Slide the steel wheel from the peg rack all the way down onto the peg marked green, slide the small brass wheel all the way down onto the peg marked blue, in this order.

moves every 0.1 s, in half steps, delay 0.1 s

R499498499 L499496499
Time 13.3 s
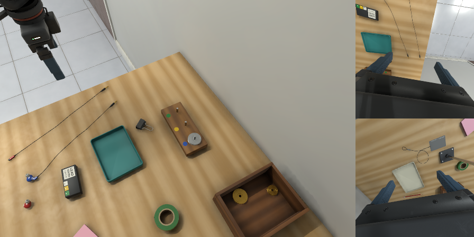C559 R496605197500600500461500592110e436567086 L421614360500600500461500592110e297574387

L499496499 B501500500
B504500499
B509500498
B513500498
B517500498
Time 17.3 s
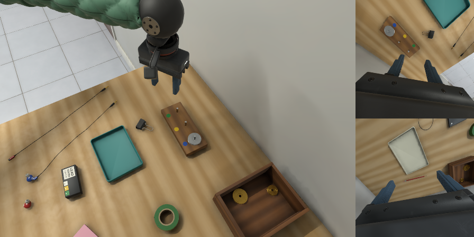C559 R538605201500600500466500594110e472567093 L491628348500600500411500545054e372579394

L531520466500464500500e551514472
L531522466500464500500e552510470
L531522466501464499500
L531522466501464499500
L531520466499464499500
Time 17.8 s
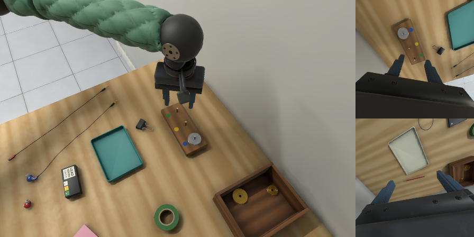C559 R538606201500600500466500594110e472568093 L501635339500600500401500512054e382582388

L530524470499462499500
L528526472501462499500
L527528470501462499500
L525528472500466500500e541518467
L521528476499468499500
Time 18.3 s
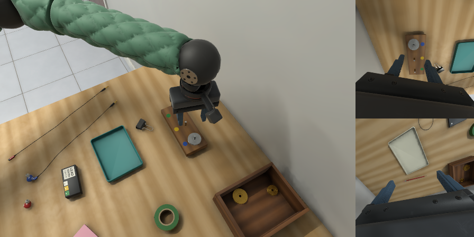C559 R538605201500600500466500594110e472567093 L509643331500600500403500476054e391586382

L514522483499476499500
L507516490500484500500
L504504496501492499500
hold
hold
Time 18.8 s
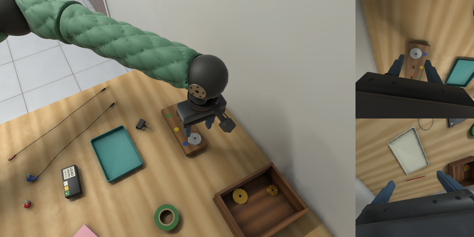C559 R538605201500600500466500594110e472567093 L513648327500600500408500461054e396588378

hold
hold
hold
L496494501
hold
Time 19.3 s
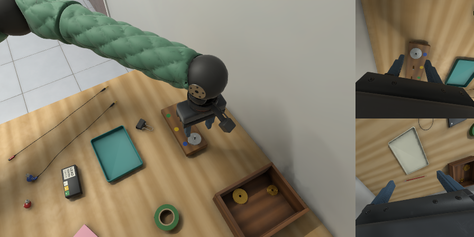C559 R538605200500600500466500594110e472567093 L512647327500600500408500461054e396588378

hold
hold
L496516501
L493536501
L492552500499500501500
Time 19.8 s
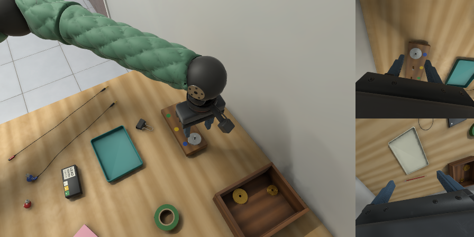C559 R538605200500600500466500594110e472567093 L512650327500600500408500461054e395589378

L492558500e508530489
L494546500
L496528501
L497510500
L497502500
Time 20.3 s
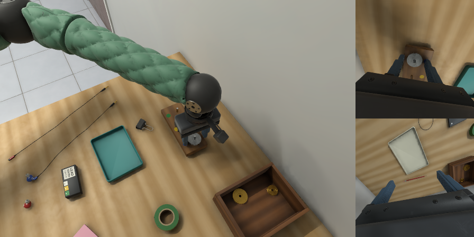C559 R538605201500600500466500594110e472567093 L511662327499600500408499461054e395594378

hold
L499496501500500500460
L499496501500500500460
L497498500499500499460
L497498500499500499460
